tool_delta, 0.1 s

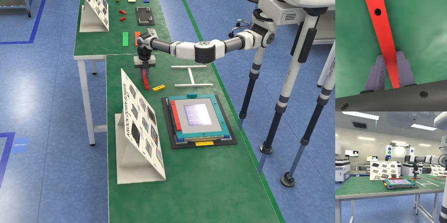R -77 1091 1553, 0 100 -1, 98 0 20, 19. Base. Camera 1905, 3 65 76, 100 -5 0

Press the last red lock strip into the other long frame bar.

R497501468500500500489
